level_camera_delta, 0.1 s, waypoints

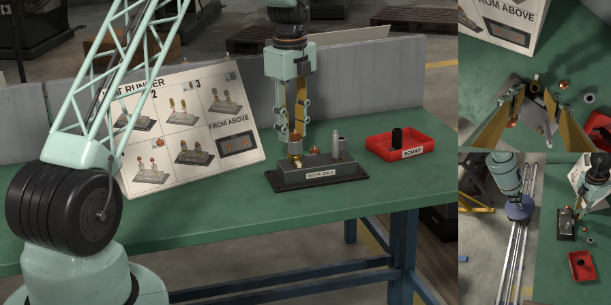R 125 727 1700, 0 100 -1, 78 0 63, 50. Camera 1691, -3 42 91, 100 7 0

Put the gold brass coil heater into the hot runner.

R500504500501501500500
